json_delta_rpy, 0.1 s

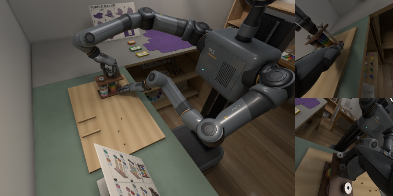R 563 -314 143, 0 0 -100, -94 35 0, 20, tips 16 28 124, 25 65 125, 6 63 125, -13 40 67. L 446 -221 2, 5 -5 -100, -69 72 -7, 28, tips 58 -103 74, 33 -141 98, 6 -155 99, -22 -144 97. Base. Camera 707 388 660, -34 -62 -71, -90 44 5

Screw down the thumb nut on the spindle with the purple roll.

{"right": {"position": {"x": 0.5, "y": 0.5, "z": 0.5}, "rotation": {"roll": 0.0, "pitch": 0.0, "yaw": -1.5}, "grip": 0.05, "thumb": {"thumb_x": 0.8, "thumb_y": 2.7, "thumb_z": 0.1}, "index": {"index_x": -0.1, "index_y": -2.6, "index_z": 1.2}, "middle": {"middle_x": 0.0, "middle_y": 2.9, "middle_z": 0.1}}, "left": {"grip": 0.13}}
